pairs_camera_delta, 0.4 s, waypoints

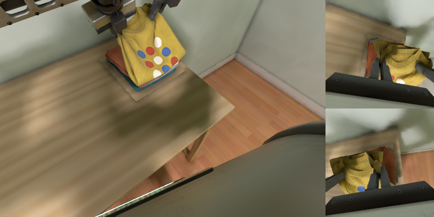R -28 -302 515, -43 27 86, 70 -50 51, 7. L -136 -225 468, -14 7 99, 81 -56 16, 7. Base. Head -22 58. Camera 1256, 0 -53 -85

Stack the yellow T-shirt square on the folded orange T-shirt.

R: position x=-15 y=-1 z=+31 rotation rx=-3.3 ry=+3.4 rz=-2.0 grip=-2 | L: position x=-14 y=-1 z=+31 rotation rx=-4.2 ry=+2.3 rz=-1.4 grip=-2 | base forward=+0 left=+0 turn_left=-0.1 | head pan=+0.2 tilt=+0.0
